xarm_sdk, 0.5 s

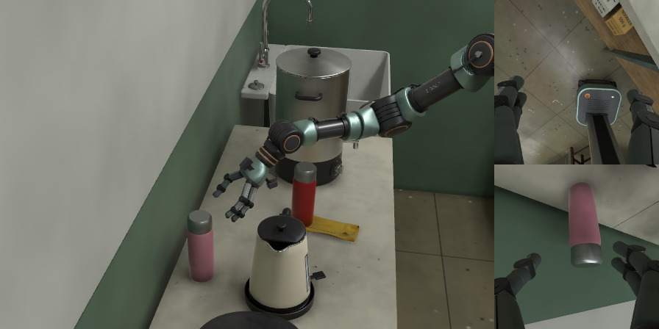R 640 -550 202, 71 -14 -69, 20 98 1, 92, tips 0 -55 145, 12 53 146, -12 54 147. L 545 237 126, 0 0 -100, 0 -100 0, 126, tips 0 75 145, 12 -74 147, -12 -74 147. Camera 1380 611 1161, -49 -70 -52, -82 57 0
right.set_servo_cartesian([640.2, -550.0, 202.1, 179.3, 46.2, 167.9])
right.set_gripper_position(618)
right.move_thumb(0.0, -55.2, 145.4)
right.move_index(11.5, 53.5, 146.5)
right.move_middle(-11.5, 53.6, 146.7)
left.set_servo_cartesian([544.9, 237.1, 126.5, -179.9, 0.1, 0.0])
left.set_gripper_position(850)
left.move_thumb(0.0, 75.1, 145.4)
left.move_index(11.5, -74.1, 146.5)
left.move_middle(-11.5, -74.1, 146.5)

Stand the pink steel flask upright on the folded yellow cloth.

right.set_servo_cartesian([658.9, -540.5, 184.8, 180.1, 48.1, 172.1])
right.set_gripper_position(621)
right.move_thumb(0.0, -55.0, 145.2)
right.move_index(11.5, 53.4, 146.5)
right.move_middle(-11.5, 53.9, 146.7)
left.set_servo_cartesian([544.6, 236.8, 126.6, -179.9, 0.1, 0.0])
